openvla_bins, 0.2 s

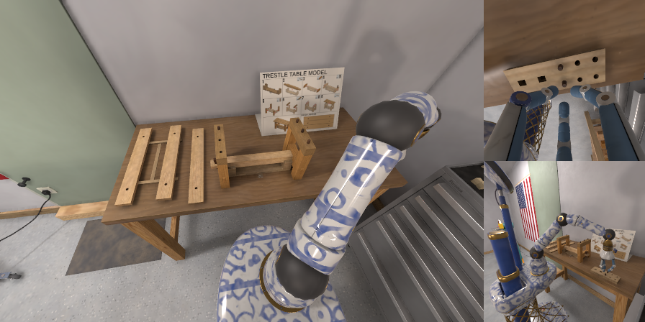R 522 33 705, 0 64 77, 83 43 -36, 23, tips 0 -19 147, 17 10 147, -17 9 146. Base. Camera 642, 0 -63 -77

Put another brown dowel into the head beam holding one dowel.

129 136 137 128 129 129 42 128 128 128 128 128 128 128 128 128 128 128 128
